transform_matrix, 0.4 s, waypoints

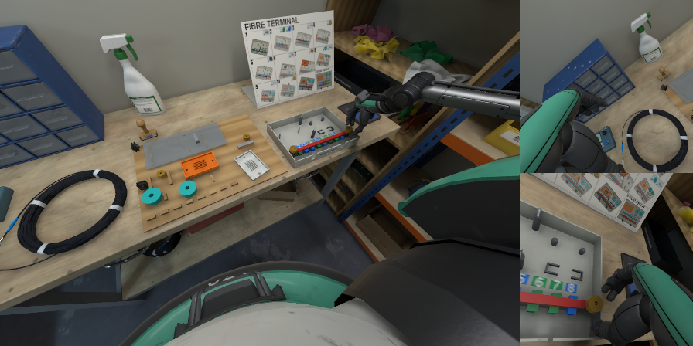R 460 -500 953, -1 0 -100, 97 -26 -1, 37, tips 15 23 124, 21 79 126, 6 71 125, -10 41 66, -21 39 59. L 361 375 1302, 0 0 -100, -99 -16 0, 96, tips 15 12 123, 21 -106 124, 4 -106 125, -13 -107 122, -28 -104 102. Base. Head -18 52. Camera 94 -26 1364, 54 -18 -82, -30 -95 1
right matrix: 0.257 0.966 -0.011 0.460 0.966 -0.257 -0.003 -0.500 -0.006 -0.010 -1.000 0.953; gripper: 0.037; thumb: 0.015 0.023 0.124; index: 0.021 0.079 0.126; middle: 0.006 0.071 0.125; ring: -0.010 0.041 0.066; little: -0.021 0.039 0.059
left matrix: 0.164 -0.986 0.002 0.361 -0.986 -0.164 -0.004 0.375 0.005 -0.001 -1.000 1.302; gripper: 0.096; thumb: 0.015 0.012 0.123; index: 0.021 -0.106 0.124; middle: 0.004 -0.106 0.125; ring: -0.013 -0.107 0.122; little: -0.028 -0.104 0.102
base: 0.000 0.000 0.000
head: -0.307 0.906

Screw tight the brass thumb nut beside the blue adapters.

right matrix: -0.254 0.967 0.002 0.461 0.967 0.254 0.005 -0.494 0.004 0.004 -1.000 0.954; gripper: 0.021; thumb: 0.015 0.022 0.124; index: 0.024 0.071 0.125; ring: -0.010 0.040 0.066
left matrix: 0.157 -0.988 0.007 0.362 -0.988 -0.157 -0.007 0.378 0.008 -0.006 -1.000 1.301
